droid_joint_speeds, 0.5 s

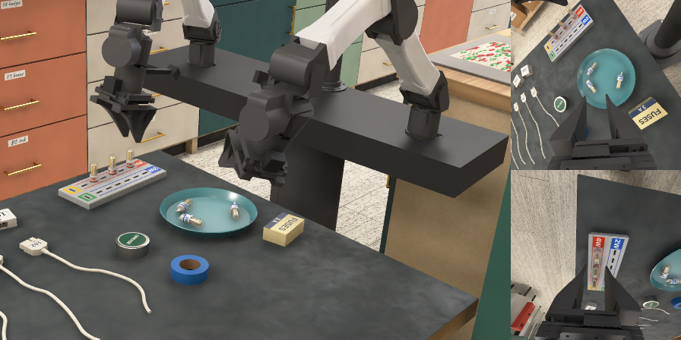R joints 24 42 76 50 97 24, 473 -117 82, 23 -4 -97, 1 100 -3, 32. L joints 2 48 65 61 59 61, 518 167 130, 6 -51 -86, -84 44 -32, 34. Camera 1528 945 697, -74 -53 -41, -61 79 8

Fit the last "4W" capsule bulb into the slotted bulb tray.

[0.00, -0.10, -0.18, 0.24, 0.00, 0.00, 0.57, 0.00, 0.00, 0.00, 0.00, 0.00, 0.00, 0.55]
